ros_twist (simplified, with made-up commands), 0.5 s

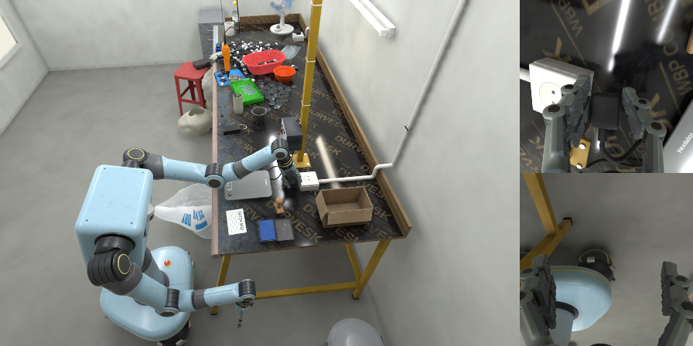R 465 -241 438, -24 0 -97, 0 -100 0, 104. L 768 166 813, 30 -1 -95, -94 -15 -30, 36. Camera 538 -746 1871, 6 68 -73, 99 -10 -1

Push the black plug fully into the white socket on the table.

right_twist: {linear: {x: 0.000, y: 0.000, z: 0.000}, angular: {x: 0.00, y: 0.00, z: 0.00}}
right_gripper: {position: 0.104}
left_twist: {linear: {x: 0.047, y: 0.012, z: 0.061}, angular: {x: -0.38, y: -0.25, z: 1.08}}
left_gripper: {position: 0.000}
